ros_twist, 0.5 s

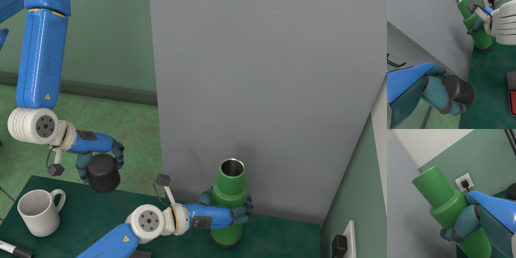R 741 -74 146, 49 82 -31, 86 -51 0, 50, tips 15 17 123, 21 81 124, 4 83 124. L 438 -27 168, -1 0 -100, -81 -58 1, 65, tips 16 -7 124, 21 -87 125, 4 -86 125. Camera 659 -627 909, -1 71 -71, 100 2 0

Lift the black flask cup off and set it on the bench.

right_twist: {linear: {x: 0.190, y: -0.022, z: -0.004}, angular: {x: 0.00, y: -0.01, z: -0.24}}
right_gripper: {position: 0.035}
right_thumb: {thumb_x: 0.000, thumb_y: 0.000, thumb_z: 0.000}
right_index: {index_x: 0.000, index_y: 0.000, index_z: 0.000}
right_middle: {middle_x: 0.000, middle_y: 0.000, middle_z: 0.000}
left_twist: {linear: {x: 0.007, y: -0.022, z: -0.190}, angular: {x: -0.01, y: 0.00, z: -0.25}}
left_gripper: {position: 0.050}
left_thumb: {thumb_x: -0.004, thumb_y: 0.000, thumb_z: 0.002}
left_index: {index_x: 0.000, index_y: 0.000, index_z: 0.000}
left_middle: {middle_x: 0.000, middle_y: 0.000, middle_z: 0.000}
